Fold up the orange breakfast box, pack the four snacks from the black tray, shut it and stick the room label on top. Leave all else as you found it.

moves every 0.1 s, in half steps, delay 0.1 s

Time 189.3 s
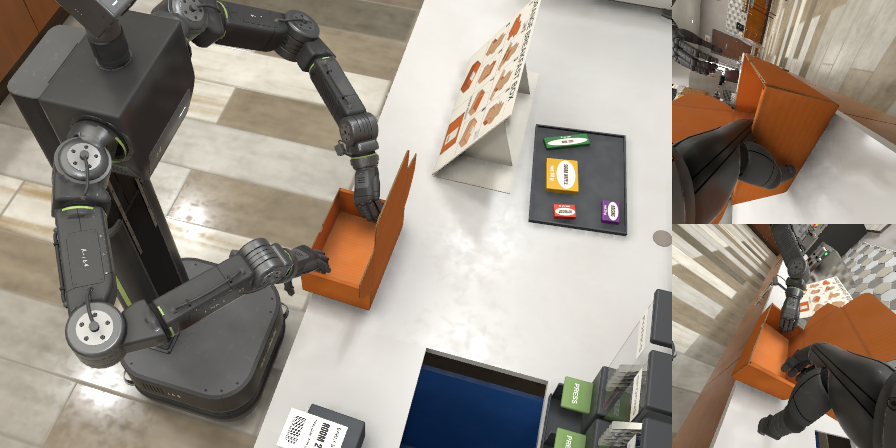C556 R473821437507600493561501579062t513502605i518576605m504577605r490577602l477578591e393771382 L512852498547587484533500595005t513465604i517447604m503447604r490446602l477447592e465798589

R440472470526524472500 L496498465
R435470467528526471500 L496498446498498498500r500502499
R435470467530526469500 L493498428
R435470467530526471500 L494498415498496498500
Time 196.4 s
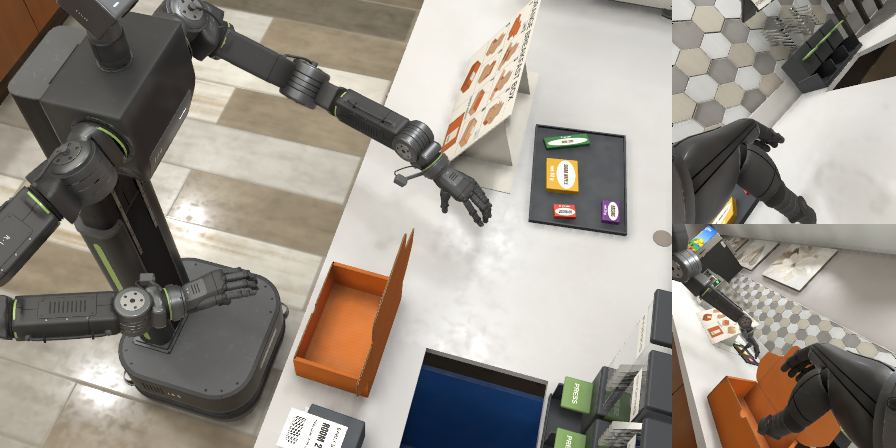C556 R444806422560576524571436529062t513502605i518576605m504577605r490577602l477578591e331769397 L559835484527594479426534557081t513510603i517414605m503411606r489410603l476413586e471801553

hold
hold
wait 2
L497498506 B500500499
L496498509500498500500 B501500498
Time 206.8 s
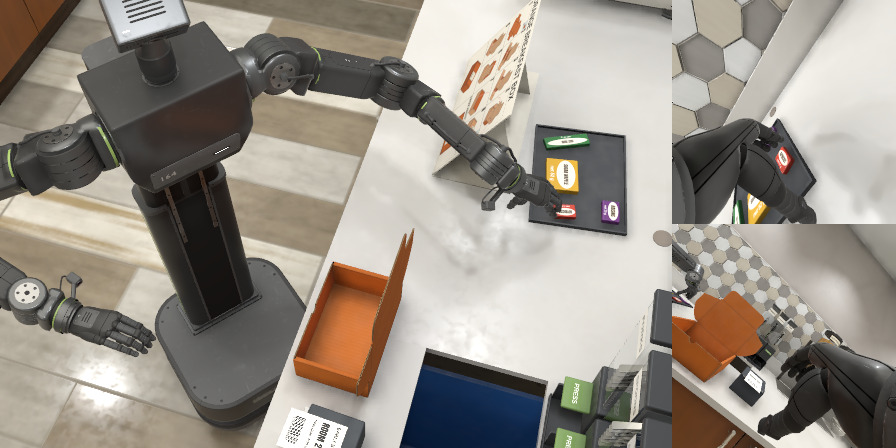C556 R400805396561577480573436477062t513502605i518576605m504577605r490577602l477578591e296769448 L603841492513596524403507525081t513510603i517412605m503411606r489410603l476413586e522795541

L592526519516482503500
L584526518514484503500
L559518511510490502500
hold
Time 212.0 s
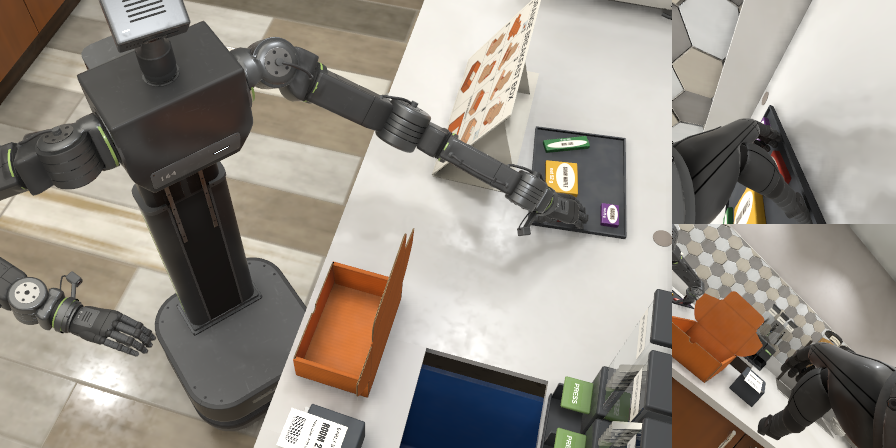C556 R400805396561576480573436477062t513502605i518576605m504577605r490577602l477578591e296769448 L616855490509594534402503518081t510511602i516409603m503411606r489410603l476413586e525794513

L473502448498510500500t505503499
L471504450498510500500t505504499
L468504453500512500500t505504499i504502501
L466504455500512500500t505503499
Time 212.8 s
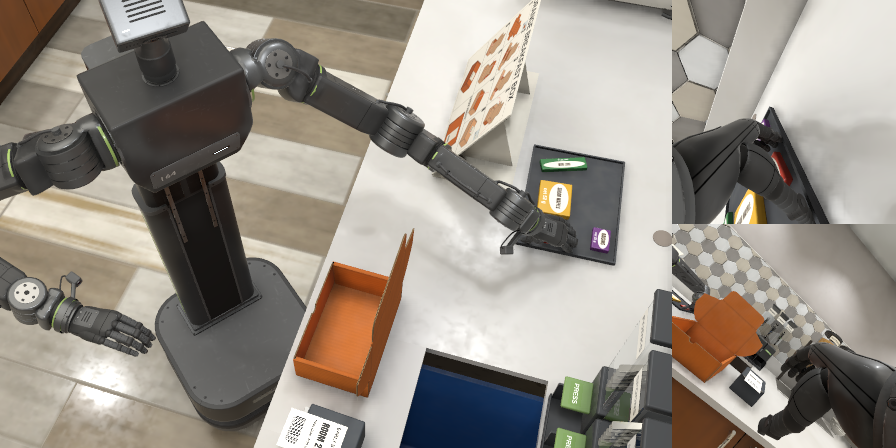C556 R400805396561576480573436477062t513502605i518576605m504577605r490577602l477578591e296769448 L607855476513594532404503529081t513514601i517411604m503411606r489410603l476413586e522800516

hold
hold
hold
L496504497500502500500i505502501
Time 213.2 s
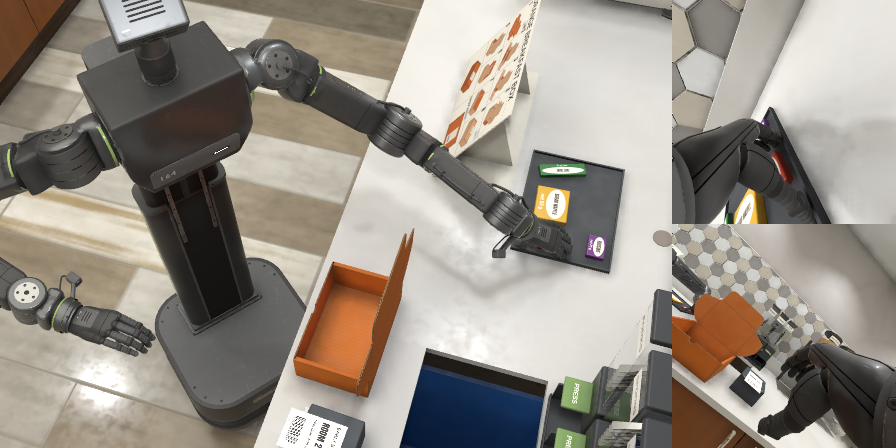C556 R400805396561576480573436477062t513502605i518576605m504577605r490577602l477578591e296769448 L605855473513594532405503532081t514513601i517410604m503411606r489410603l476413586e521800516

hold
Lt502501500
L493502493
L488502486500504502500t501501500
L480502474500508502500
L474504465500510500500t501500499
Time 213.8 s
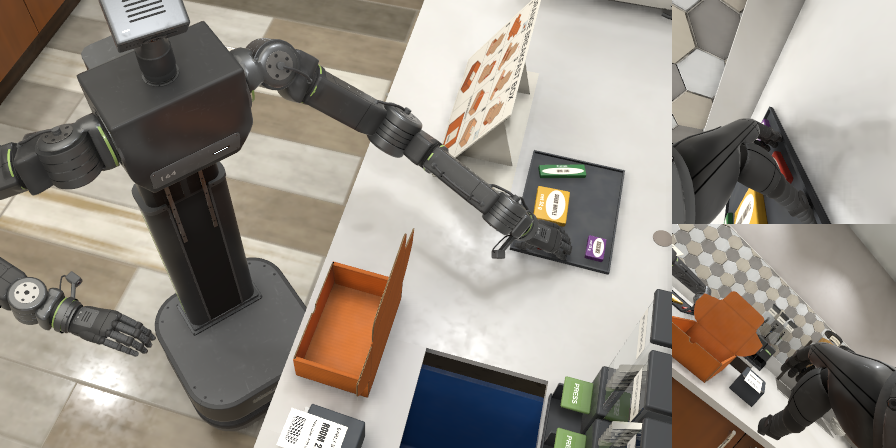C556 R400805396561576480573436477062t513502605i518576605m504577605r490577602l477578591e296769448 L604855472514594532405503532081t514514601i517411604m503411606r489410603l476413586e521801516

L467502459500512500500
L461502458500514500500i505501500
L459502458500516502500
L456504463500516502500
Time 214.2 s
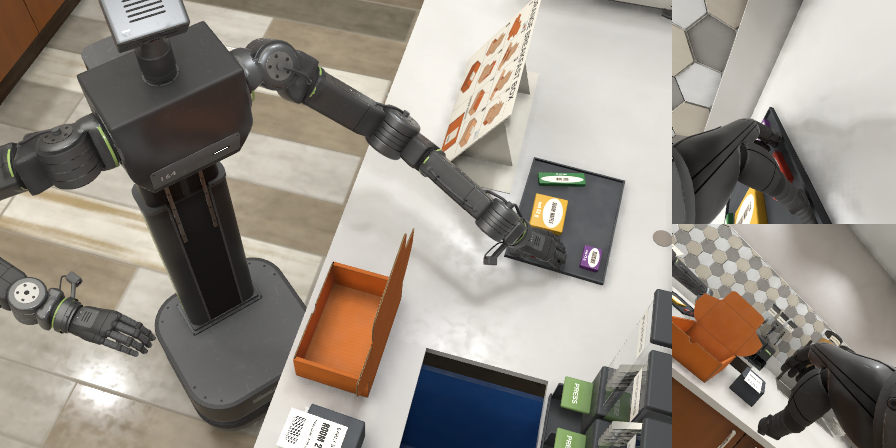C556 R400805396561576480573436477062t513502605i518576605m504577605r490577602l477578591e296769448 L600855467516594531407503537081t515514600i518411604m503411606r489410603l476413586e520802516

L455504467500516502500
L453504471500518502500
L452502475500520502500t499500500
L450502476500520502500
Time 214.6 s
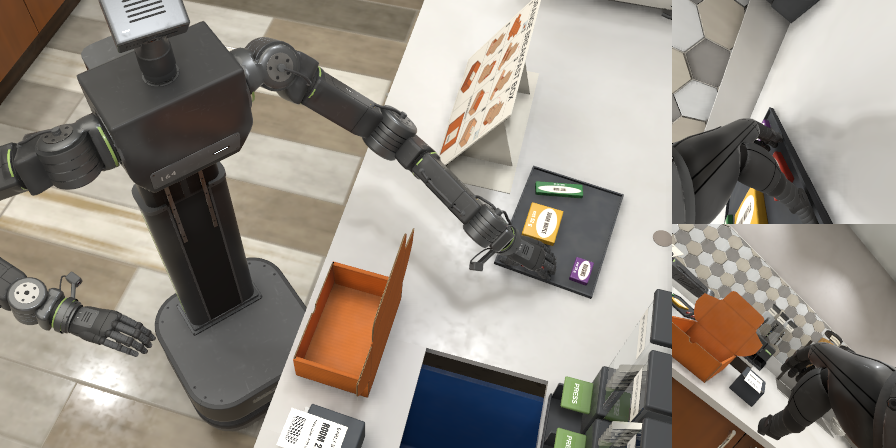C556 R400805396561576480573436477062t513502605i518576605m504577605r490577602l477578591e296769448 L593855461519594529411504545081t515514600i518412605m503411606r489410603l476413586e518805519

L449504480500520502500i505499500
L446504484502522502500
L445502490502524502500i504499500
L442502493502526502500t499500500
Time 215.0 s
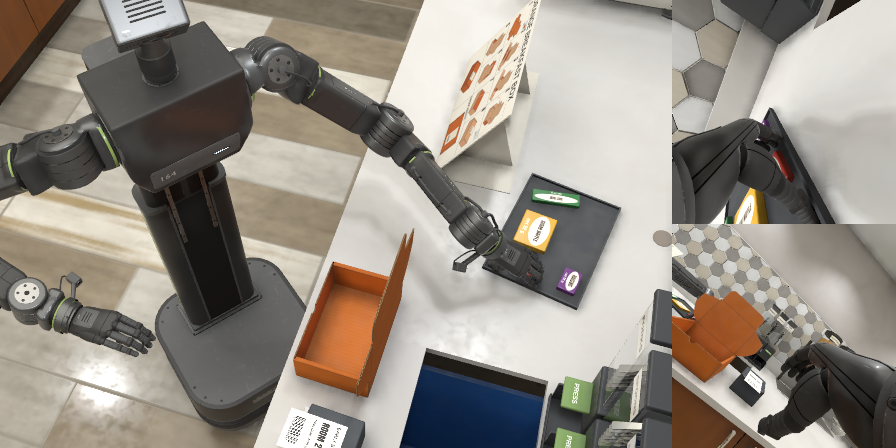C556 R400805396561576480573436477062t513502605i518576605m504577605r490577602l477578591e296769448 L585855458522594527416504555081t514514600i518409604m503411606r489410603l476413586e517807524

L442502497500526502500i504502501
L441502499500526502500t498500500i503503501
L438502503500526502500
L438504505500528502500i503504502
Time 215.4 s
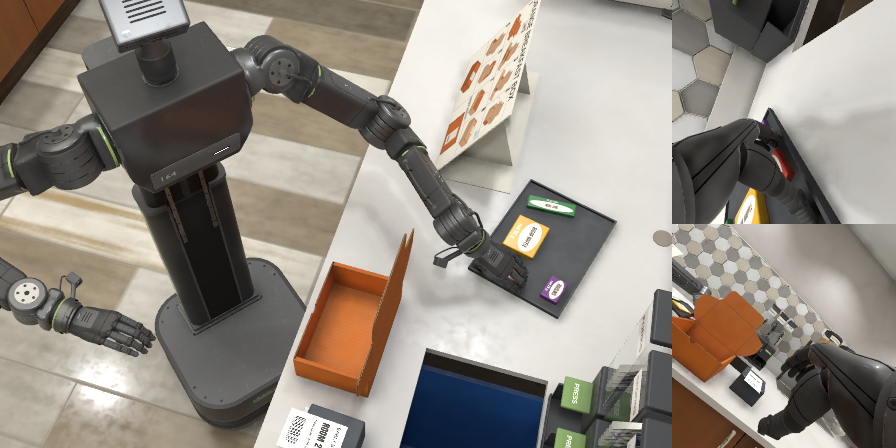C556 R400805396561576480573436477062t513502605i518576605m504577605r490577602l477578591e296769448 L577855457525594524423504564081t514514600i519408603m503411606r489410603l476413586e516807529

L435502508502530502500i502505502
L435502512502530502500
L434504516502532502500i502505502
L433504520500532502500i503505502
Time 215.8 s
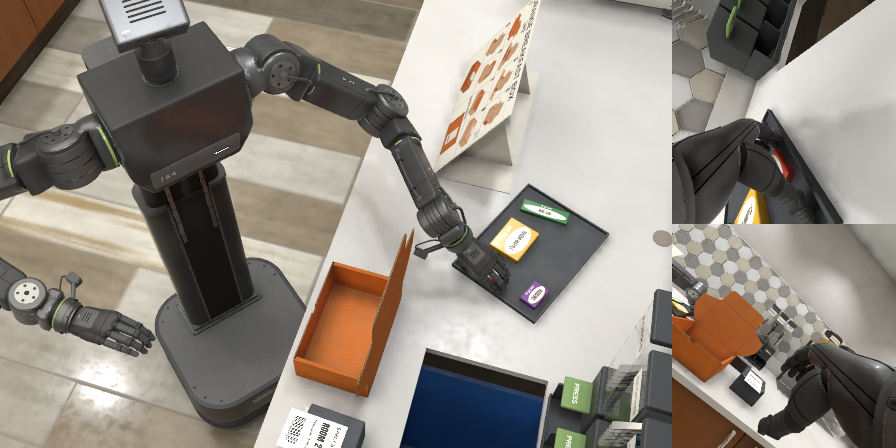C556 R400805396561576480573436477062t513502605i518576605m504577605r490577602l477578591e296769448 L566855458528594520436503576081t513514600i518409604m503411606r489410603l476413586e515806539

L430504524502534502500i503506502
L428502525502534502500
L427504529502534502500
L427504533502534502500i503506502
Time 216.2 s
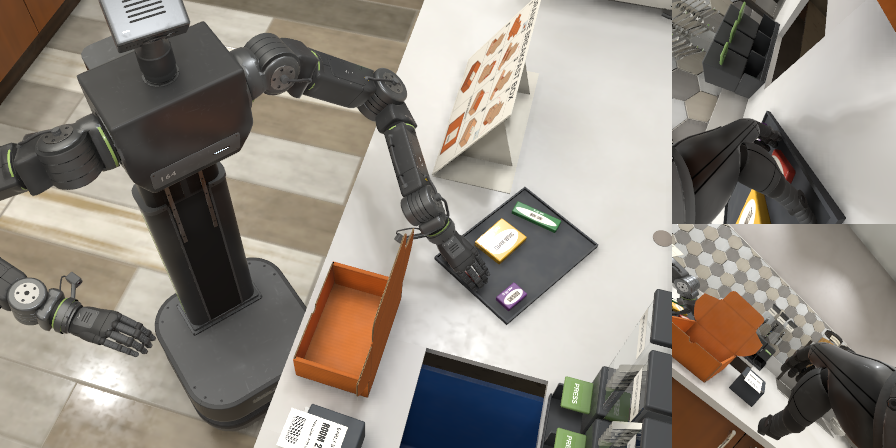C556 R400805396561576480573436477062t513502605i518576605m504577605r490577602l477578591e296769448 L556855461532594514450504587081t513514600i518410604m503411606r489410603l476413586e514802549

L424504535502536502500t499499501
L424504538502536502500i503507502
L428504535502534502500
L437504531502528502500t499499500
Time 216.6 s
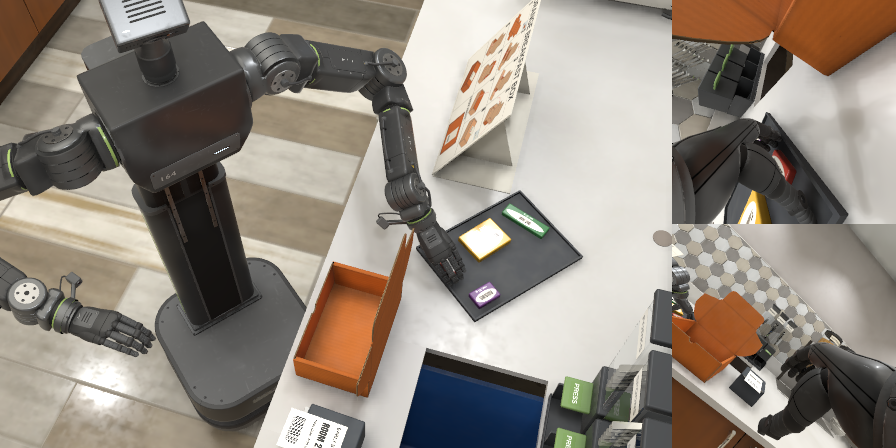C556 R400805396561576480573436477062t513502605i518576605m504577605r490577602l477578591e296769448 L545855466534594508468504595081t513514600i517410604m503411606r489410603l476413586e515794558

L453504524502520502500i504506502
hold
Li505506502
hold
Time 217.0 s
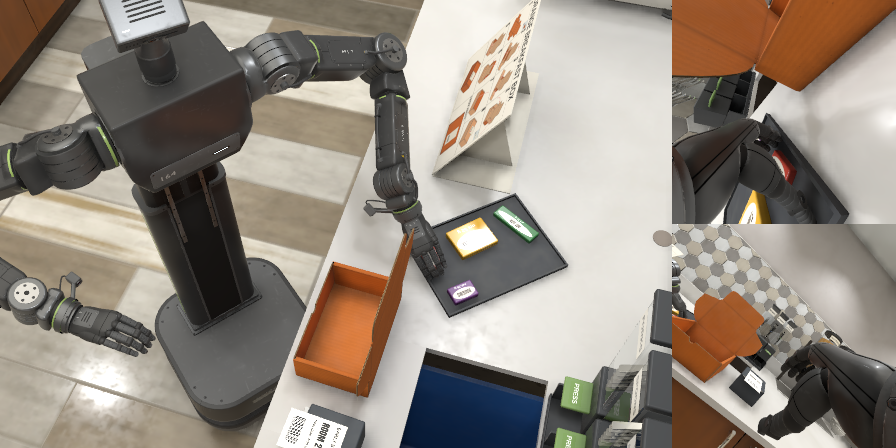C556 R400805396561576480573436477062t513502605i518576605m504577605r490577602l477578591e296769448 L538855470534594504477504597081t512514600i517411604m503411606r489410603l476413586e515791561

Li505507502
L493504503504504501500i505508502
Li505509503
Li505510503
Lt500498502i505511503
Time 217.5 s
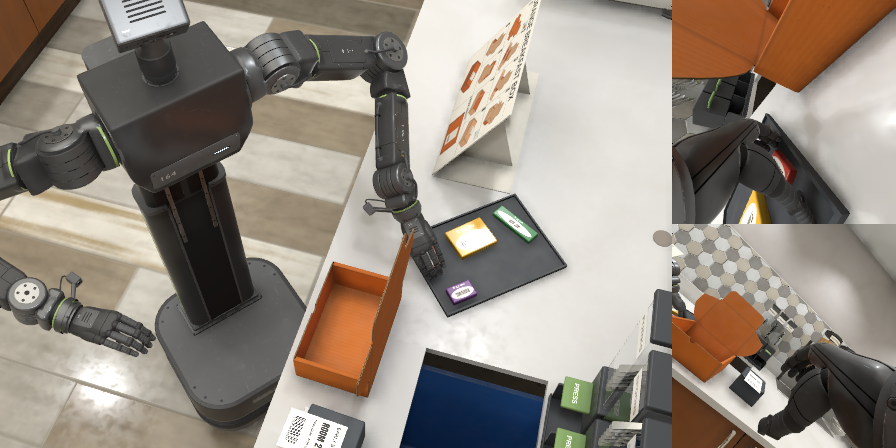C556 R400805396561576480573436477062t513502605i518576605m504577605r490577602l477578591e296769448 L538855470534594504478504597081t512514600i517411604m503411606r489410603l476413586e515791561

R498498502 L495504503t500497503i506512503
R498488502e500490500 L495494505t501497503i506512503e502486500
R498472502e500474500 L495478505t501497502i506513503e502470500
R500454502e500456500 L495460505t501497502e502454500
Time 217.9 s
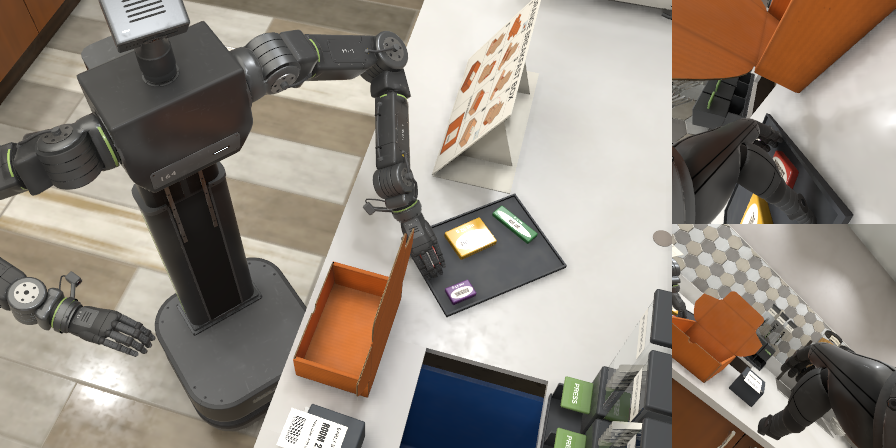C556 R400804396561577480573436477062t513502605i518576605m504577605r490577602l477578591e296767448 L538854470534594505478503598081t512511603i520418606m503411606r489410603l476413586e515789561

R500444502e500446500 L495446503i502507501e504442501
R500442502e500442500 L498440502i499499500e502440500
R498450502e500450500 L500450502i496490498e500448500
R500468502 L500468500t500501500i496488498e498466500
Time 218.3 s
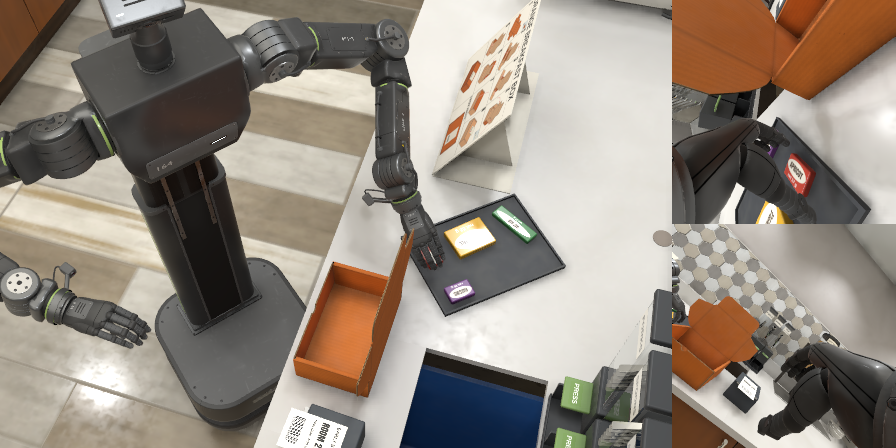C556 R400796396561576480573436477062t513502605i518576605m504577605r490577602l477578591e296761448 L537846470534594505479502598081t513510604i521423607m503411606r489410603l476413586e516782561

Li497490498
hold
hold
hold
L535496519495490513500
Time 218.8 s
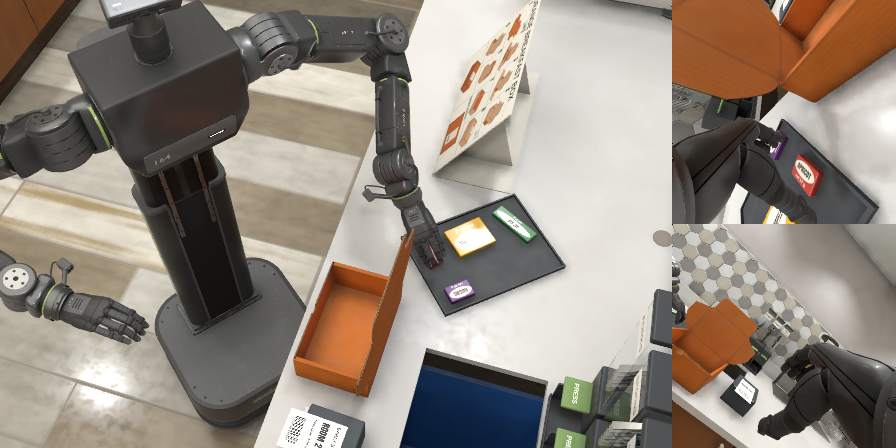C556 R400793396561576480573436477062t513502605i518576605m504577605r490577602l477578591e296756448 L537844470534594505479502598081t513511603i518413605m503411606r489410603l476413586e515778561

L573496534491482525500
L603494548489474535500
L613492550489472539500
L616492552489470539500
